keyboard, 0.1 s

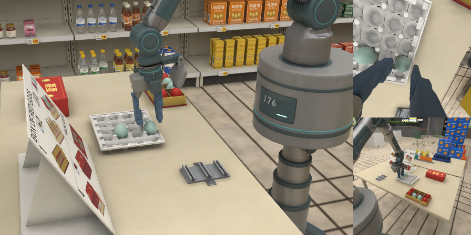R -45 608 1261, 13 99 4, 94 -13 30, 45. Base. Camera 673, 1 43 90, 100 -2 0

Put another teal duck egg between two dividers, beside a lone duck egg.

> a1 f5
